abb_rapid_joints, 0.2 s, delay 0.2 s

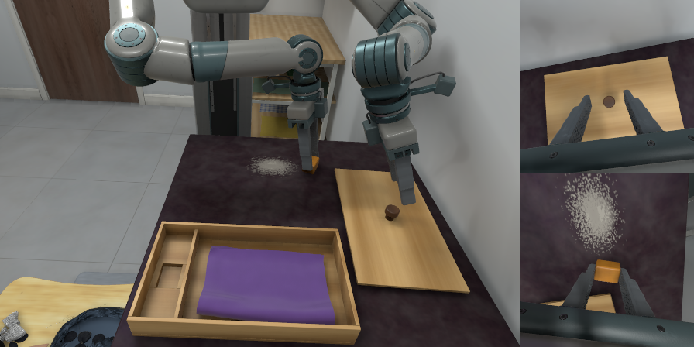R joints 61 3 -85 92 -126 84 34, 531 147 29, 12 17 -98, -80 60 0, 44. L joints 64 21 -65 73 40 -107 114, 741 253 101, 11 39 -91, 96 -28 0, 61. Torso joints 789. Base. Camera 1153 -139 497, -77 19 -61, 21 98 4
T_ROB_R: MoveAbsJ [60.9,3.3,-85.2,92.2,-125.7,83.7,33.6], vmax, fine, tool0;
T_ROB_R: g_MoveTo 43.9;
T_ROB_L: MoveAbsJ [64.2,21.1,-64.6,72.5,40.1,-106.9,113.9], vmax, fine, tool0;
T_ROB_L: g_MoveTo 60.5;
Set_torso [789.0];
Set_base [0.0,0.0,0.0];

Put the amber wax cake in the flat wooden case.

T_ROB_R: MoveAbsJ [62.0,3.3,-84.4,93.4,-124.7,85.0,34.2], vmax, fine, tool0;
T_ROB_R: g_MoveTo 29.6;
Set_base [0.0,0.1,0.0];
